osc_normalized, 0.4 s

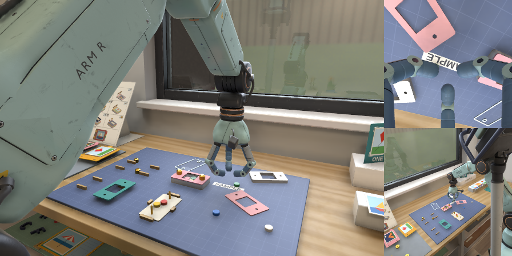R 510 146 50, -1 0 -100, -16 99 0, 26, tips 0 -21 133, 18 10 133, -19 10 133. Base. Camera 6 -218 338, 69 68 -26, 70 -71 0

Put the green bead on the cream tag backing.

[0.150, -0.051, -0.118, -0.003, 0.000, -0.031, 0.64, 0.000, 0.000, 0.000, 0.000, 0.000, 0.000, 0.000, 0.000, 0.000, 0.000, 0.000, 0.000]
